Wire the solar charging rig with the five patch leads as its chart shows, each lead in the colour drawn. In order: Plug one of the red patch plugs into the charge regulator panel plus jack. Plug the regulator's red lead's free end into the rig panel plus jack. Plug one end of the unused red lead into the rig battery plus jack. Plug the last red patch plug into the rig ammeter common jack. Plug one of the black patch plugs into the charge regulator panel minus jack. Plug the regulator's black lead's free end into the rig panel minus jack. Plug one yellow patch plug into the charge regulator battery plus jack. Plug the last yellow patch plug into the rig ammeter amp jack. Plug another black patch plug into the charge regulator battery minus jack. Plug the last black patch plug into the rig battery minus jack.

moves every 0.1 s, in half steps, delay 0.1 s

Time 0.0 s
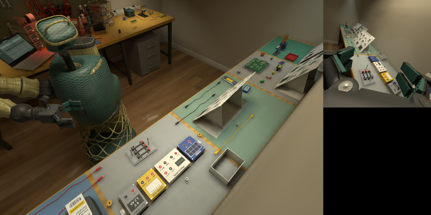C546 R400637378599513507509486401112e231592397

hold
R500496500
R500488500e500488500
R501476501e500476497
R501466501e500464497
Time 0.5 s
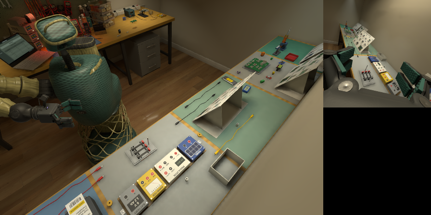C546 R400635378599513507509486401112e231591397

R501458499e501456501
R500448500e501450507
R501448501e501452507
R501454501e500456503
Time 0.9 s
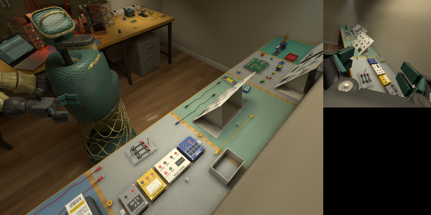C546 R400625378599513507509486401112e231582398

R501458499e500460500
R501458499e500460500
R500462500e500462500
R501462501e500460500
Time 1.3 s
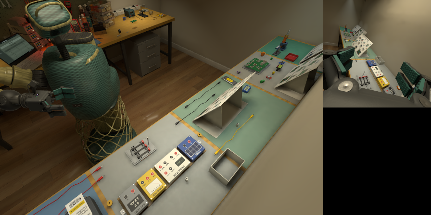C546 R400615378599513507509486401112e231572398

R500462500e499462499
R500460500e499460499
R501458501e500458500
R501458501e500458500
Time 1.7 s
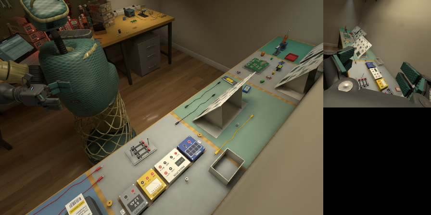C546 R400607378599513507509486401112e231564398

R501460501e500460500
R500462500e499462499
R500460500e499460499
R501460499e500460497
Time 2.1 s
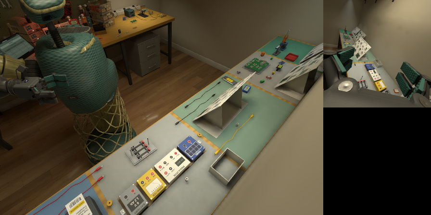C546 R400598378599513507509486401112e231555398

R503468500e499464493
R501480501e500476492
R500490500e499490496
hold
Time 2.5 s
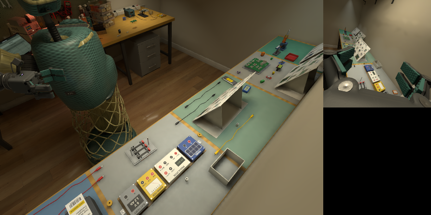C546 R400592378599513507509486401112e231547397

hold
hold
hold
hold
B500500509
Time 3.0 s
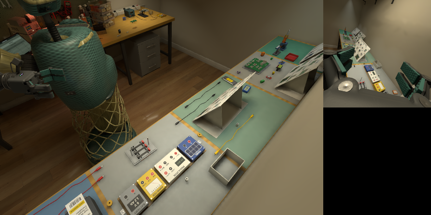C546 R400592378599513507509486401112e231547397

B501500525
B501500542
R507502499 B501500554
B502500562
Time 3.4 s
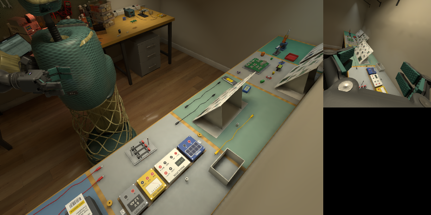C546 R410592382598513516517486403112e238547389

B502500562
B502500555
B501500543
R499498501 B501500526
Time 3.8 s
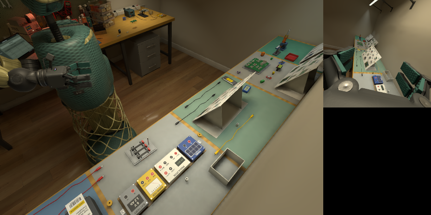C546 R428592393594513533534486407112e258547368

B501500512
R496498498 B503500513
R499500499 B507500526
B510500542
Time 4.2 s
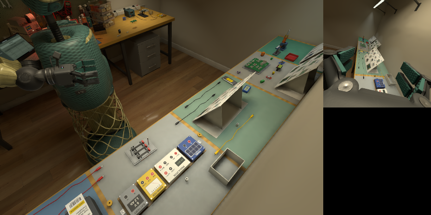C546 R433592396592513538539486409112e266547362

B513501554
R504500502 B516501564
B517501569
R503500500 B517501570
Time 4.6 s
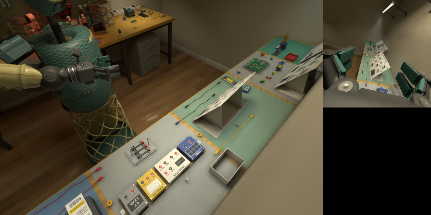C546 R451592405584513553554486417112e289547345

R503500503 B516501567
B515501560
B513501550
B509500536
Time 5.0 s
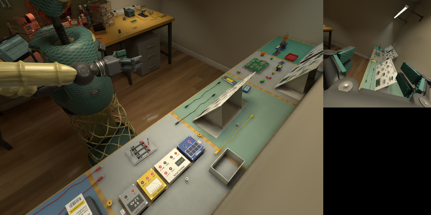C546 R469592420572513568569486429112e323547328

R497498500 B505500520
R494498500
R496498498
hold
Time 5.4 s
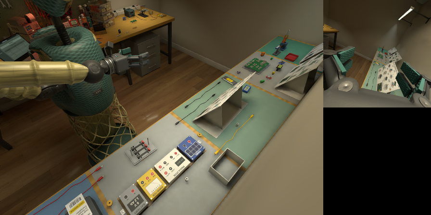C546 R472592424568513572573486433112e335547324

hold
hold
hold
hold
hold
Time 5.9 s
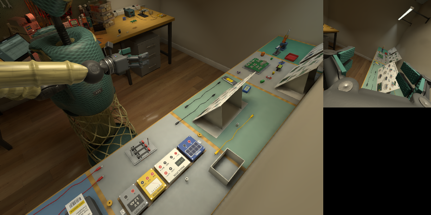C546 R472592423569513572573486433112e335547324

hold
R502496490497500503500
R504500475494502505496
R504530460490502507500
R504568449487502507490
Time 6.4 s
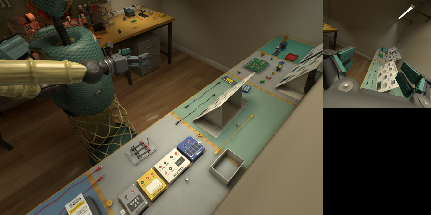C546 R473592421569516571573486433111e332544327

R503588442489500505500
R499590441490500507495
R495588442490502510500
R492586445490502510494
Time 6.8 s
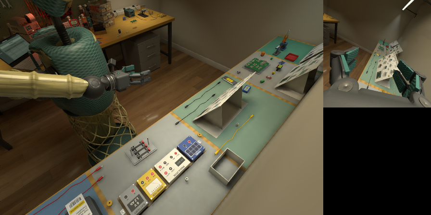C546 R473609408568524569573484434096e333545326

R489584442490502510500
R485582434491502511495
R478576433493500510500e504488510
R472572433494500511500e503488511
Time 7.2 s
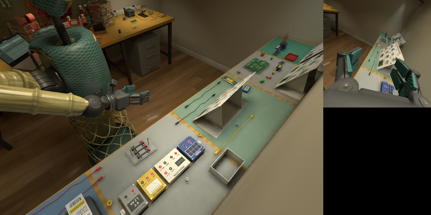C546 R471627395567533566573484434084e334546325

R465568431493502513500e495488510
R458564427494504511500e490488510
R451556428497502511500e484490509
R447552429497502511500
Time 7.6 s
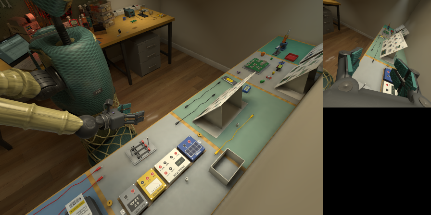C546 R464642379565541564574487434085e333545326

R441546429498504510500
R434542430500504508500
R430538434501504507500
R428534436500504506500
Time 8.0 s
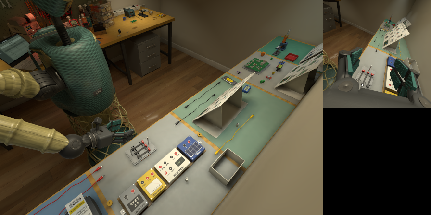C546 R451653363564545562573492432085e326545326

R425530438501504504500
R423528438503504503500
R421528440503504503500
R418528442504504502500
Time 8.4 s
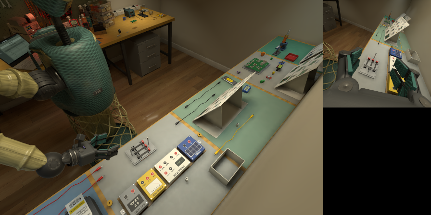C546 R434660349564546561571495430085e315548326

R418528445
R417528447504502499500
R418530448506504500500
R422534453506504500500
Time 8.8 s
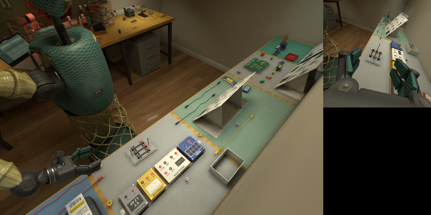C546 R416667336566544561569497428085e303552326

R433540458503504500500
R447542467503504500500
R468536481
R487528493
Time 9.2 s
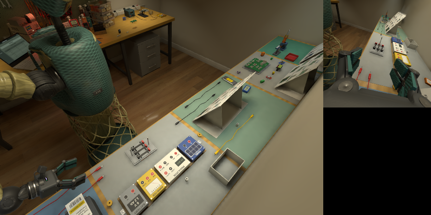C546 R401676326568542560566499425085e295557325

R499514499
hold
R501498501
hold
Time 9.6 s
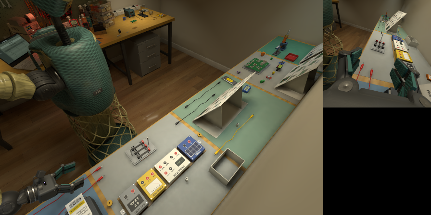C546 R400680325568542560566500425085e295560323

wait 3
R501498501
R503498503
hold
hold
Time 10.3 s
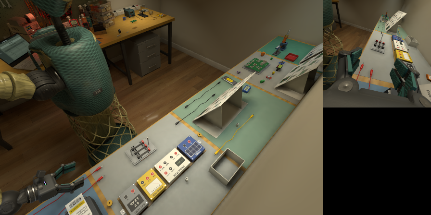C546 R400679325568542560566500425085e295560323

hold
R510484505500502503500
R520476509498504507474
R533506518495504510500
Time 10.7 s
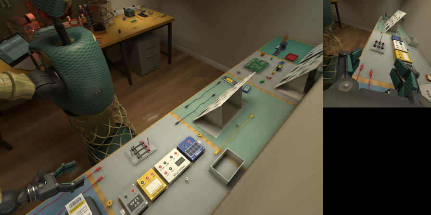C546 R401677325568543559566500424085e296559324

R543546525494504508460
R535562525494506505467
R515556533496508504500
R484540559497508497500
